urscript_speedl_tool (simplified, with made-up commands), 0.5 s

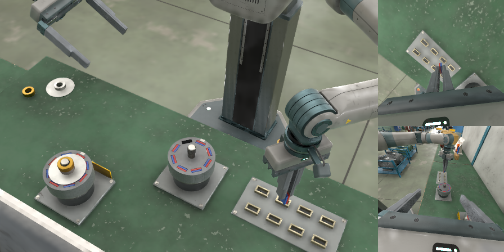R -202 617 794, 74 51 -43, -53 5 -84, 128. L 219 809 510, 0 100 0, -93 0 -37, 9. Camera 936, 0 75 66, 100 0 0

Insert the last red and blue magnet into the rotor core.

right: speedl(in_tool([0.000, 0.000, 0.000, 0.00, 0.00, 0.00]), a=5)
right: rq_move(0)
left: speedl(in_tool([-0.092, 0.068, -0.033, 0.01, 0.00, 0.70]), a=5)
left: rq_move(255)
